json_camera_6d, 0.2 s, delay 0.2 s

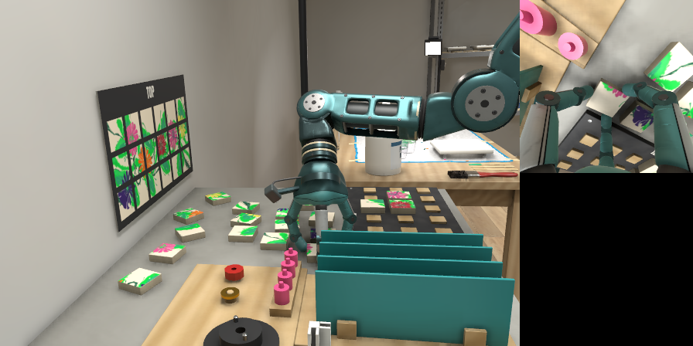R 109 134 790, 5 96 27, 10 -28 96, 52, tips 0 -31 151, 31 18 152, -31 18 152. Base. Camera 366, -5 -96 -27
{"arm": {"position": [0.109, 0.134, 0.790], "rotation": [-0.994, 0.026, 0.107, 0.095, -0.276, 0.956], "gripper": 0.052, "thumb": [0.000, -0.031, 0.151], "index": [0.031, 0.018, 0.152], "middle": [-0.031, 0.018, 0.152]}, "base": [0.000, 0.000, 0.000]}

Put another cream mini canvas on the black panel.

{"arm": {"position": [0.109, 0.127, 0.788], "rotation": [-0.994, 0.026, 0.107, 0.095, -0.276, 0.956], "gripper": 0.036, "thumb": [0.000, -0.023, 0.149], "index": [0.015, 0.008, 0.146], "middle": [-0.014, 0.008, 0.146]}, "base": [0.000, 0.000, 0.000]}
